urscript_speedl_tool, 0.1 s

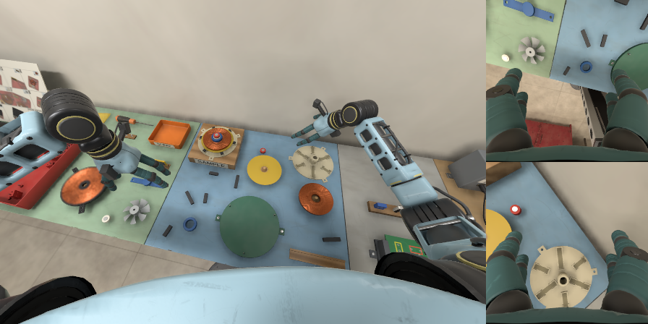R 259 521 488, -28 83 48, 74 -13 66, 112, tips 19 -66 131, 19 66 131, -19 66 131, -19 -66 131. L -275 421 217, 0 100 0, 100 0 6, 112, tips 19 66 131, 19 -66 131, -19 -66 131, -19 66 131. Base. Head -4 57. Camera 672, 0 84 54, 100 0 0

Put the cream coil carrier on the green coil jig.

speedl(in_tool([-0.066, -0.008, -0.032, 0.20, -0.38, 0.24]), a=5) # right
rq_move(0) # right
set_thumb([0.000, 0.000, 0.000]) # right
set_index([0.000, 0.000, 0.000]) # right
set_middle([0.000, 0.000, 0.000]) # right
set_ring([0.000, 0.000, 0.000]) # right
speedl(in_tool([0.000, 0.000, 0.000, 0.00, 0.00, 0.00]), a=5) # left
rq_move(0) # left
set_thumb([0.000, 0.000, 0.000]) # left
set_index([0.000, 0.000, 0.000]) # left
set_middle([0.000, 0.000, 0.000]) # left
set_ring([0.000, 0.000, 0.000]) # left
set_base([0.000, 0.000, 0.00])
set_head([0.00, 0.00])
